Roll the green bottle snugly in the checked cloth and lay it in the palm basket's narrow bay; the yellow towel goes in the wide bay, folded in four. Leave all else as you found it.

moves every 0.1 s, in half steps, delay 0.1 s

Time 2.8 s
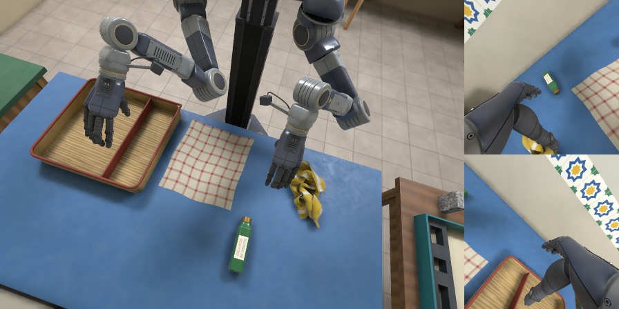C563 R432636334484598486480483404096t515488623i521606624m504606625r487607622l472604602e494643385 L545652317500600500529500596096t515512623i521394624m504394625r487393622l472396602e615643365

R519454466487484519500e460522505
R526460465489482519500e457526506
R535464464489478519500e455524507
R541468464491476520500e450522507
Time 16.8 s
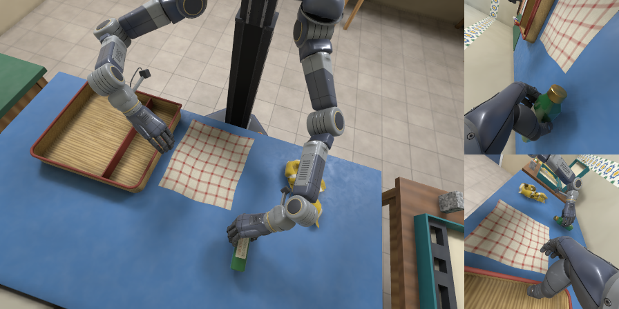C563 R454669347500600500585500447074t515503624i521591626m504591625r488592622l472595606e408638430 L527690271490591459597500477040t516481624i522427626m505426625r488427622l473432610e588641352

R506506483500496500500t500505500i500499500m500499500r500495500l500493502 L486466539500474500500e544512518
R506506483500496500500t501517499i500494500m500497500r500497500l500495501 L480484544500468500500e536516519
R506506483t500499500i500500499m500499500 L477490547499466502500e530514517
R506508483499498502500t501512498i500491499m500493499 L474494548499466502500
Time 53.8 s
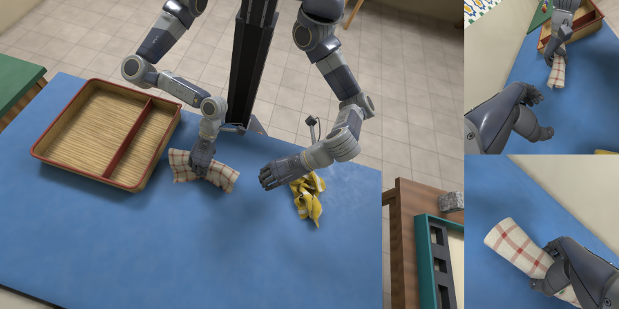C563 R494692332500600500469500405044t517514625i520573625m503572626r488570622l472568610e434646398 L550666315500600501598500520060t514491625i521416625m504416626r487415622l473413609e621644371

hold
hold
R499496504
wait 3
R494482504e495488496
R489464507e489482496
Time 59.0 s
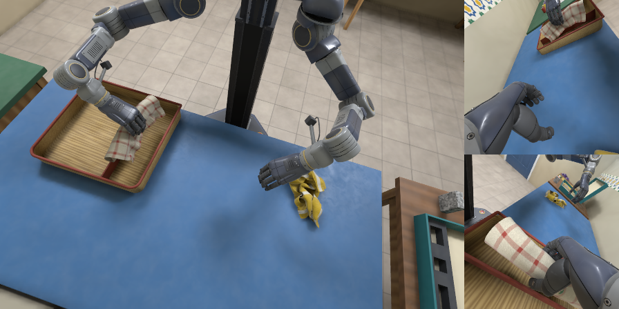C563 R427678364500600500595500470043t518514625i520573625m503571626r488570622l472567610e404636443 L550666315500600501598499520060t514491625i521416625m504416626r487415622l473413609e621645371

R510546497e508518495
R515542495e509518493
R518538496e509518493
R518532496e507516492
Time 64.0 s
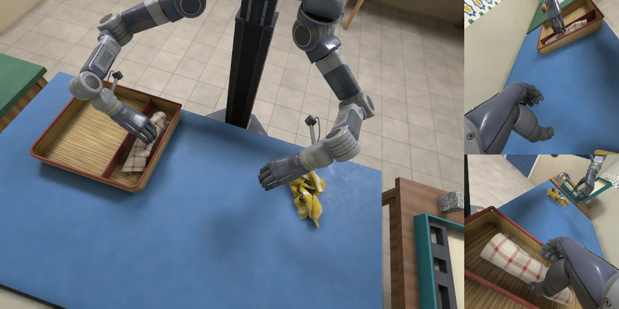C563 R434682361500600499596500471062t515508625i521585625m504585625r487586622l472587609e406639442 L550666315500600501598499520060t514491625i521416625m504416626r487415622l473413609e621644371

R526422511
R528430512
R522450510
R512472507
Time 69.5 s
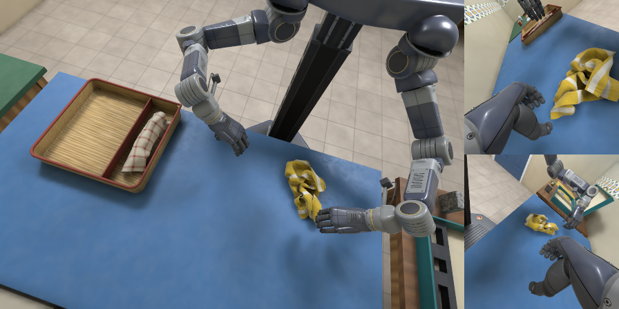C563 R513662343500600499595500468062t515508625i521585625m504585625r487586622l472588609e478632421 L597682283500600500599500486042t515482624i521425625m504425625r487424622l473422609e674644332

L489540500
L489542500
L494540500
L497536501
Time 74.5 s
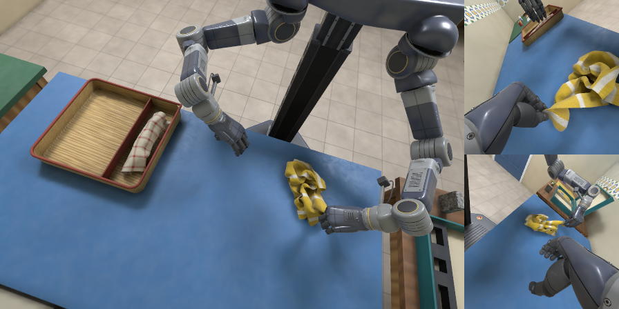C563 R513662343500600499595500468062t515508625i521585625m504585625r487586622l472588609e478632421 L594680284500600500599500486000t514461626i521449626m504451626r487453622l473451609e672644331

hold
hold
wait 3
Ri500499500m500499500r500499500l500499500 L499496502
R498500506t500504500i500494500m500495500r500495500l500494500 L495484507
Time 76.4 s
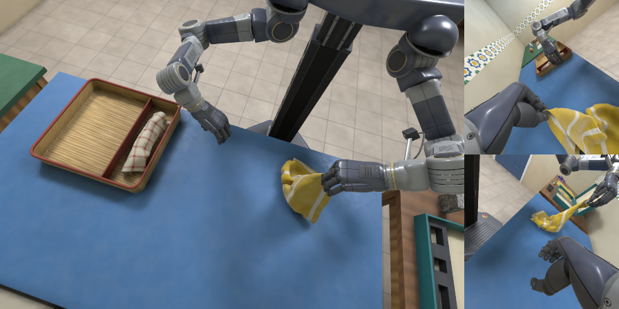C563 R499664354500600499594500466047t515516624i521578625m504578625r488579622l472581609e479633432 L576633302482598504596519480000t514461626i521450626m504451625r487453622l473451609e668629323

R477502522 L454424539502502511500e467468486
R477500523502502501500 L451428540502502511500e464468487
R477500522 L451428542502502511500e464466489
R477502522 L450428539502502511500e457468491
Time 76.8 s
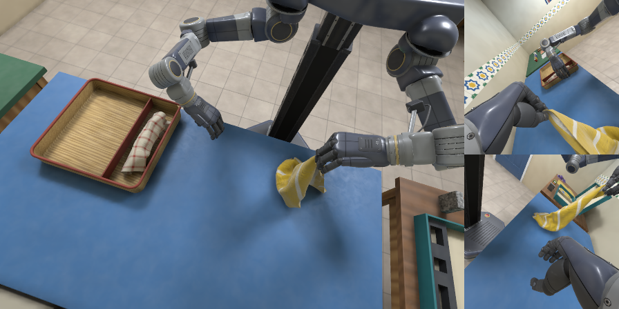C563 R493664358500600500594500465048t515516624i521578625m504578625r488579622l472581609e479633436 L565616310474596506594527479000t514461626i521450626m504452626r487453622l473451609e661621320

R477502522 L450428539504502512500e456466492
R477500522 L449430541504502512500e457466495
R477500522 L449430541502502511500e456460497
R477500522500502500500 L450430539502502511500
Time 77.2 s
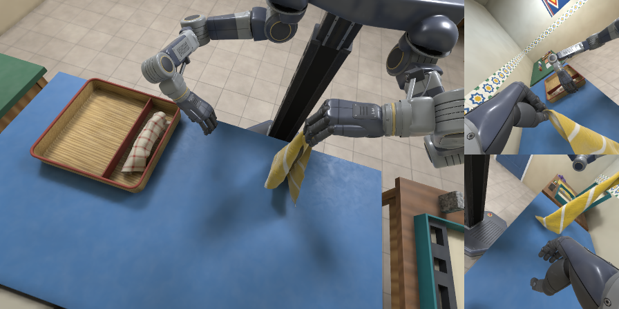C563 R488665363500600500594500465048t515516624i521578625m504578625r488579622l472581609e479633439 L552600319466594509591535478000t514461626i521450625m504452626r487453622l473451609e651613318

R477500522 L449428541502502511500
R477502522e500492511 L449428541502500511500
R480502520 L450430539502500511500
R480500520 L454434539502502511500
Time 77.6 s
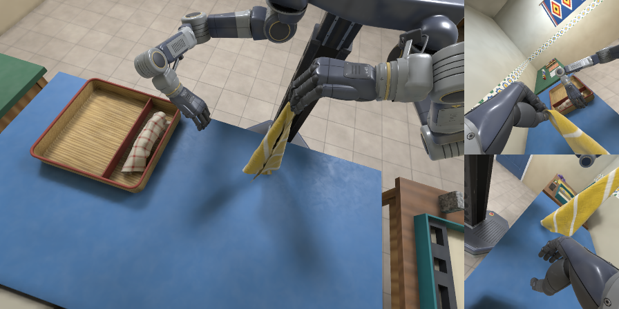C563 R482666367500600500593500464048t515516624i521578625m504578625r488579622l472581609e480633442 L540584328459590511588543478000t514461626i521450625m504452626r487453622l473451609e640604319

R481500518 L457438536502502511500
R486500514 L469452527503500510500
R492500510 L481470517
L495484509
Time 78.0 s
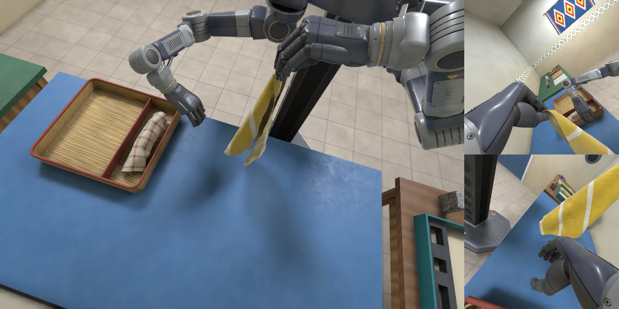C563 R478666371500600500593500464048t515516624i521578625m504578625r488579622l472581609e480632444 L530572334453587513584549478000t514461626i521450625m504452626r487453622l473451609e630596321

L501496503499500502500
hold
R504498501500502500500
hold
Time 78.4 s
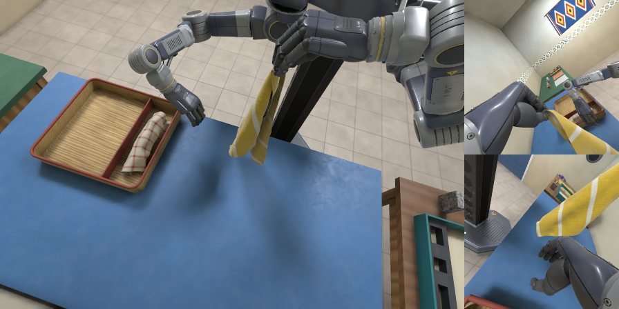C563 R477666371500600500593500464048t515516624i521578625m504578625r488579622l472581609e480632445 L530571335452587513584550478000t514461626i521450625m504452626r487453622l473451609e629595322

R501498503
hold
hold
R504498501 L506498502
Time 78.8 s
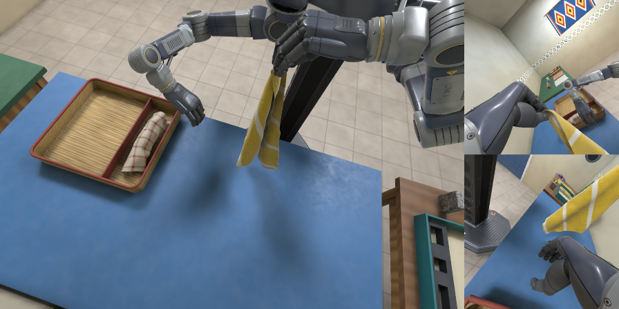C563 R477666371500600500593500464048t515516624i521578625m504578625r488579622l472581609e480632445 L530571335452587513584550477000t514461626i521450625m504452626r487453622l473451609e629596322

L506498500
R504498501
L504500501
hold
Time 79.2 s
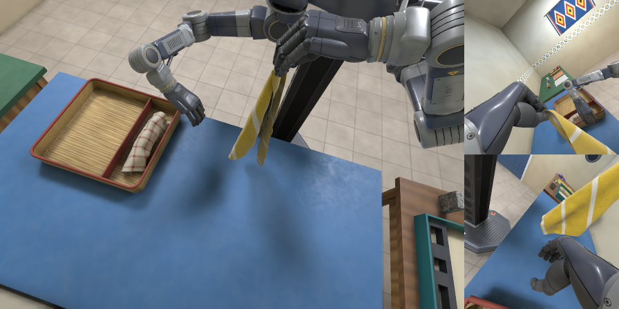C563 R477666371500600500593500464048t515516624i521578625m504578625r488579622l472581609e480632445 L530571335452587513584550477000t514461626i521450625m504452626r487453622l473451609e629596322

hold
hold
hold
hold
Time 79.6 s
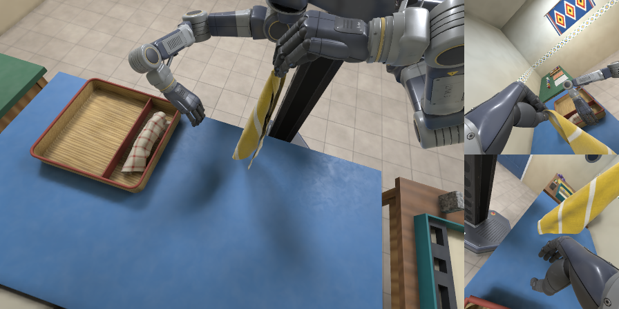C563 R477666371500600500593500464048t515516624i521578625m504578625r488579622l472581609e480632445 L530572335452587513584550477000t514461626i521450625m504452626r487453622l473451609e629596322

hold
hold
hold
hold
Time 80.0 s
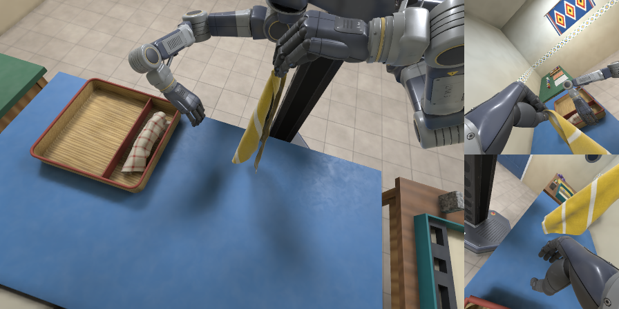C563 R478666371500600500593500464048t515516624i521578625m504578625r488579622l472581609e480632445 L530572335452587513584550477000t514461626i521450625m504452626r487453622l473451609e629596322

hold
hold
hold
hold
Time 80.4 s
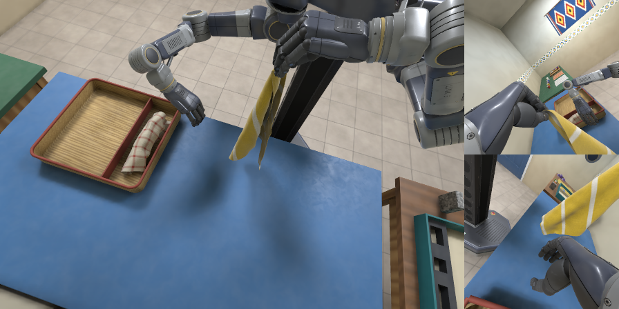C563 R477666371500600500593500464048t515516624i521578625m504578625r488579622l472581609e480632445 L530572335452587513584550477000t514461626i521450625m504452626r487453622l473451609e629596322

hold
hold
hold
hold
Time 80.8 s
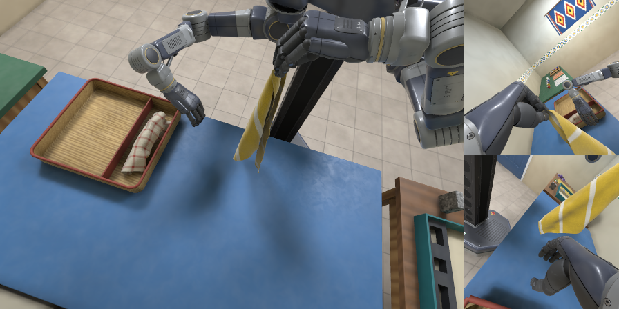C563 R477666371500600500593500464048t515516624i521578625m504578625r488579622l472581609e480632445 L530572335452587513584550477000t514461626i521450625m504452626r487453622l473451609e629596322

hold
hold
hold
hold
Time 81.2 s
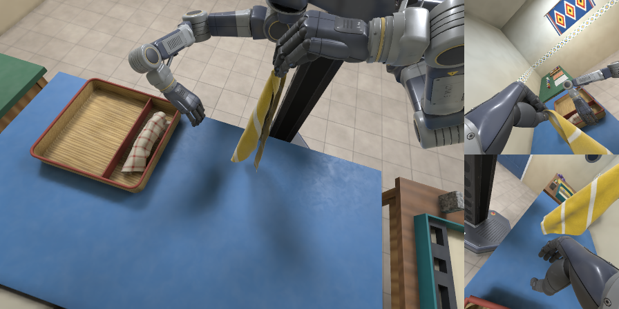C563 R477666371500600500593500464048t515516624i521578625m504578625r488579622l472581609e480632445 L530572335452587513584550477000t514461626i521450625m504452626r487453622l473451609e629596322

hold
hold
hold
hold
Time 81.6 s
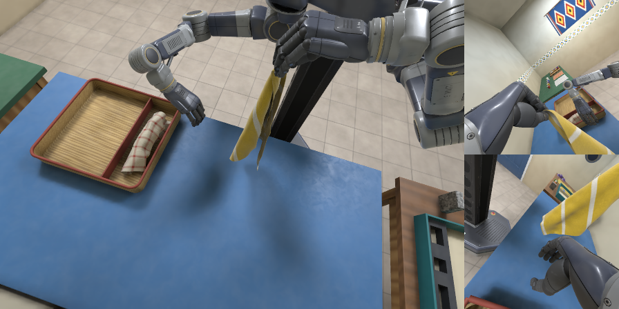C563 R477666371500600500593500464048t515516624i521578625m504578625r488579622l472581609e480632445 L530572335452587513584550477000t514461626i521450625m504452626r487453622l473451609e629596322

hold
hold
hold
hold
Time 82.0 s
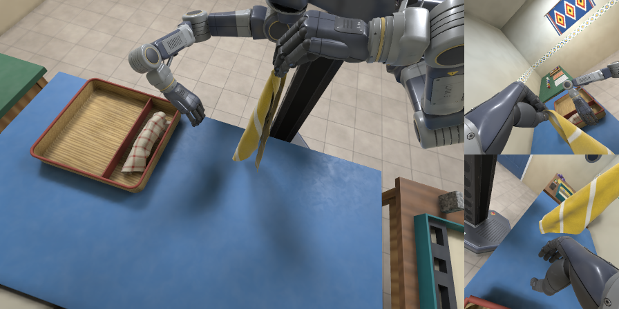C563 R477666371500600500593500464048t515516624i521578625m504578625r488579622l472581609e480632445 L530572335452587513584550477000t514461626i521450625m504452626r487453622l473451609e629596322

hold
hold
hold
hold
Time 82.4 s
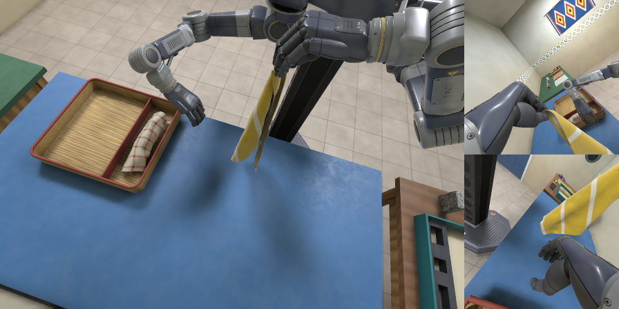C563 R477666371500600500593500464048t515516624i521578625m504578625r488579622l472581609e480632445 L530572335452587513584550477000t514461626i521450625m504452626r487453622l473451609e629596322

hold
hold
hold
hold
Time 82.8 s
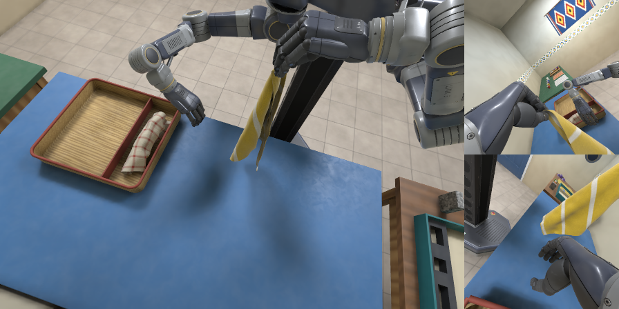C563 R477666371500600500593500464048t515516624i521578625m504578625r488579622l472581609e480632445 L530572335452587513584550477000t514461626i521450625m504452626r487453622l473451609e629596322

hold
hold
hold
hold
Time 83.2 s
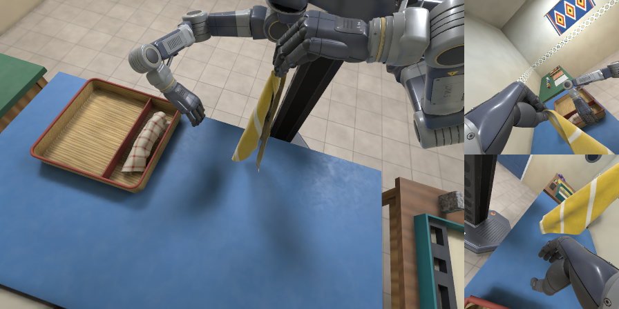C563 R477666371500600500593500464048t515516624i521578625m504578625r488579622l472581609e480632445 L530572335452587513584550477000t514461626i521450625m504452626r487453622l473451609e629596322

hold
hold
hold
hold
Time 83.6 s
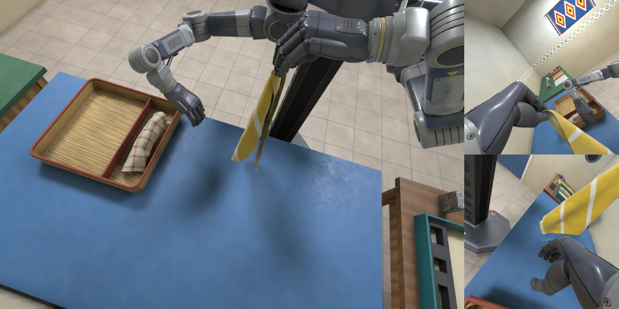C563 R477666371500600500593500464048t515516624i521578625m504578625r488579622l472581609e480632445 L530572335452587513584550477000t514461626i521450625m504452626r487453622l473451609e629596322

hold
hold
hold
hold
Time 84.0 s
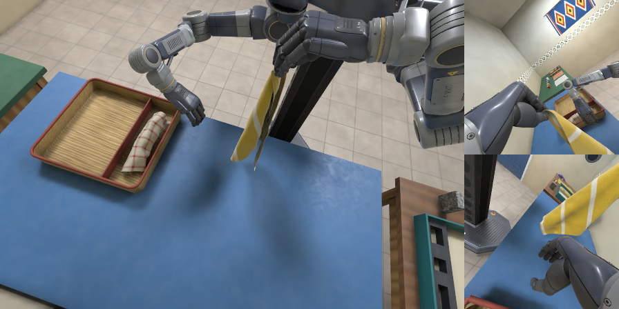C563 R477666371500600500593500464048t515516624i521578625m504578625r488579622l472581609e480632445 L530572335452587513584550477000t514461626i521450625m504452626r487453622l473451609e629596322

hold
hold
hold
hold
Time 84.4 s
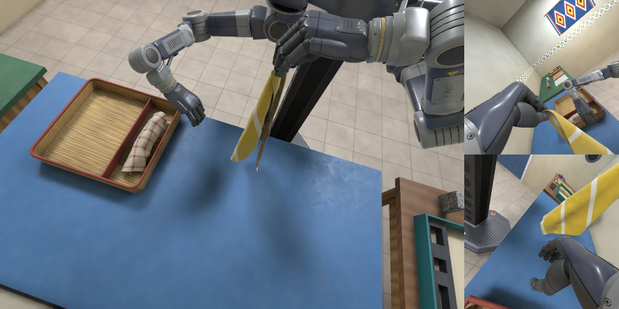C563 R477666371500600500593500464048t515516624i521578625m504578625r488579622l472581609e480632445 L530572335452587513584550477000t514461626i521450625m504452626r487453622l473451609e629596322

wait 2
R507494486502500501500t500502500i500498500m500498500r500498500l500498500
R512492468504500499500t500505500m500499500
R516490444508500496500t500501500i500499500m500498500r500498500e483482441
R520486427510500495500m500499500e481474418
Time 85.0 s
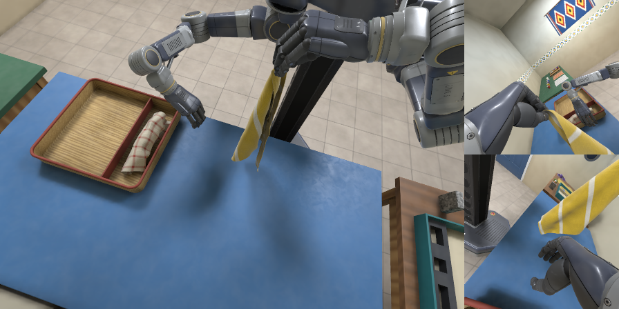C563 R479665368501600502593500464044t515517624i521576625m504577625r488578622l472580609e479632441 L530571335452587513584550477000t514461626i521450625m504452626r487453622l473451609e629596322

R523484415512500496500e486472405
R525484409512502496500e493472397
R527484408512502496500e501470392
R527482410512500496500
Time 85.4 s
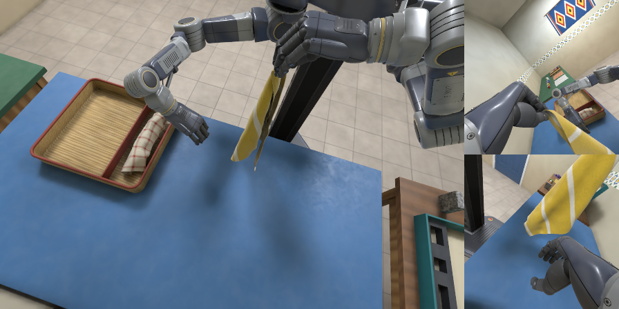C563 R483663349505599511593500463044t515517624i521576625m504576625r488577622l472579609e476625421 L530572335452587513584550478000t514461626i521450625m504452626r487453622l473451609e629596322

R530482413512500496500
R535484417512502496500
R547488423514502497500
R561490433515500495500
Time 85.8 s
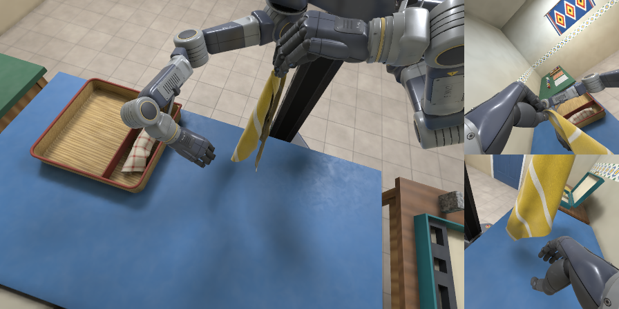C563 R489659330509597521593500463044t515517624i521576625m504576625r488577622l472579609e481619397 L530572335452587513584550477000t514461626i521450625m504452626r487453622l473451609e629596322

R571490441515500495500
R577492447515500495500e555482426
R579492452512500496500
R580492457510500495500
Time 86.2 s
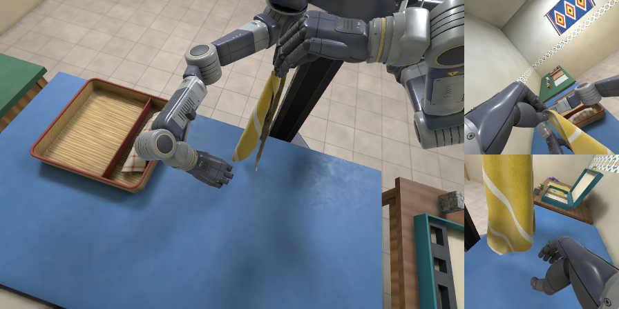C563 R504657316513593533593500463044t515517624i521576625m504576625r488577622l472579609e492616379 L530571335452587513584550477000t514461626i521450625m504452626r487453622l473451609e629596322

R577496469508500496500
R573498480505500498500
R568500489 L503498503
R562500493
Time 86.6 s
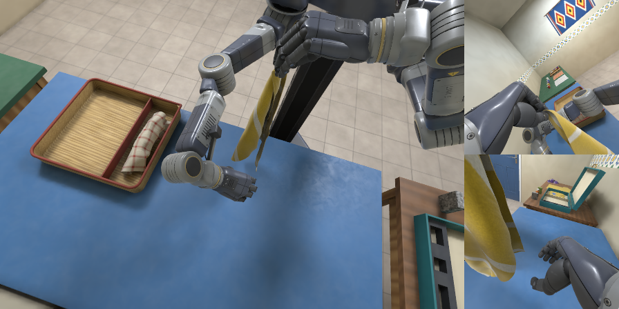C563 R521656308515591539593501463044t515517624i521576625m504576625r488577622l472579609e501616370 L530572335452587513584550477000t514461626i521450625m504452626r487453622l473451609e629596322

R546500496e506502496
R530500498 Le504496499
R515498501
hold
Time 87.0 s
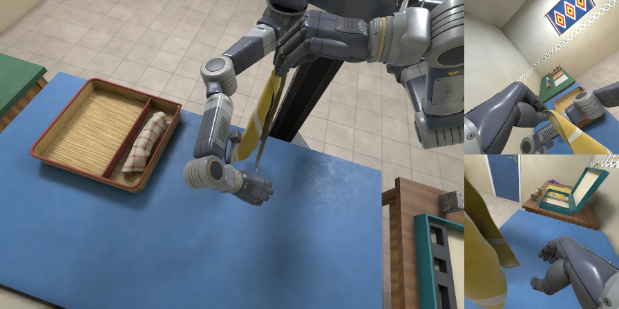C563 R531657306515591540593501463044t515517624i521576625m504576625r488577622l472579609e502617369 L530572335452587513584550477000t514461626i521450625m504452626r487453622l473451609e630595322

hold
hold
hold
R503502510t500501500r500496500l500495500
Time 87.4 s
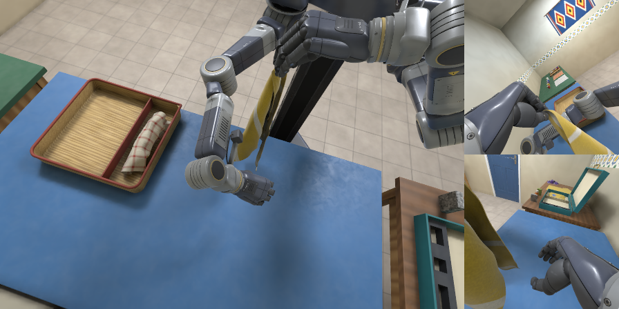C563 R532657306516591539593500463044t515517624i521576625m504576625r488577622l472579609e502617369 L530571335452587513584550477000t514461626i521450625m504452626r487453622l473451609e630595322

R505504521t501510499i500495500m500498500
R507508534t500503500i500497500m500497500l500497500
R508510543t500508499i500496500
R511510546500502500500t501519496i500490498m500493499
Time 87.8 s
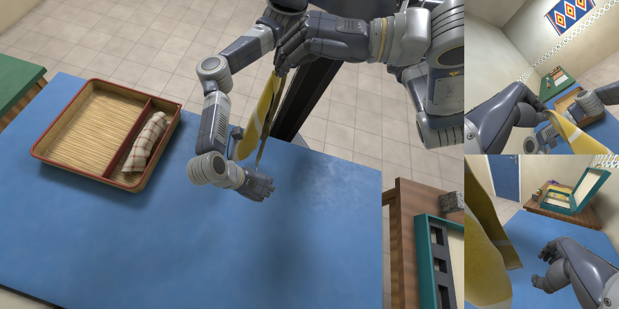C563 R533658310515591539593500463036t515523624i521573625m504574625r488573622l472575609e498620373 L530571335452587513584550477000t514461626i521450625m504452626r487453622l473451609e630595322

R511508545t500503500i500498500m500499500
R509506539t500492501i500503500
R509504533i500505501
R508504524
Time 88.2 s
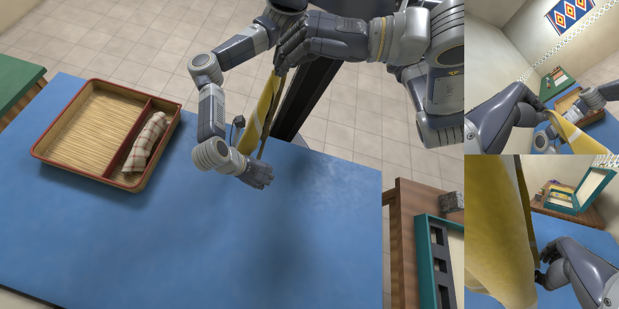C563 R534660320516591539592500462028t515528624i521570625m504572625r488573622l472575609e491625382 L530571335452587513584550477000t514461626i521450625m504452626r487453622l473451609e630595322

R506502517e492500510
hold
hold
hold
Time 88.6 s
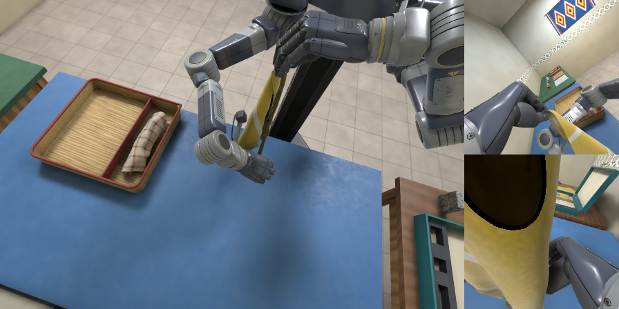C563 R535661323516591539592500462036t515521624i521572625m504572625r488573622l472575609e489626385 L530572335452587513584550478000t514461626i521450625m504452626r487453622l473451609e630595322

hold
hold
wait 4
Rt500505500i500495500m500495500r500494500l500495500
hold
